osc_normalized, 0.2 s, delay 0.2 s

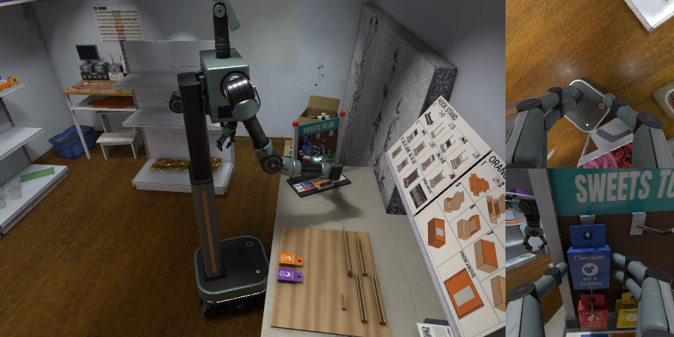R 449 -54 1023, -14 99 -8, 99 15 0, 63, tips 0 -41 146, 12 39 146, -12 39 147. L 53 293 921, -34 14 -93, 82 52 -22, 39, tips 0 29 146, 12 -28 146, -12 -28 147. Base. Camera -141 -1417 1878, 17 82 -55, 97 -23 -3

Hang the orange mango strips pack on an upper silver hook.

[0.021, -0.163, 0.010, 0.000, 0.000, 0.000, 0.00, 0.000, 0.000, 0.000, 0.000, 0.000, 0.000, 0.000, 0.000, 0.000, 0.000, 0.000, 0.000, 0.000, 0.000, 0.000, 0.37, 0.000, 0.000, 0.000, 0.000, 0.000, 0.000, 0.000, 0.000, 0.000, 0.000, 0.000, 0.000]
